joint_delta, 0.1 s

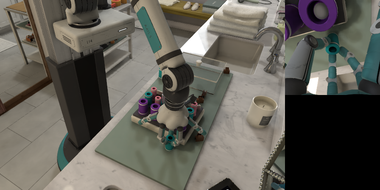R joints 7 51 86 0 43 49, 660 -73 70, 0 0 -100, 57 -82 0, 25, tips 0 -20 148, 111 -36 131, 12 17 148, -12 17 148, -113 -37 129. Torso joints 771. Base. Camera 970 -501 672, -57 54 -62, 69 73 0

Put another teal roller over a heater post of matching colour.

R500502499499500510485t500508494i499501501m494493494r506492494l504502504
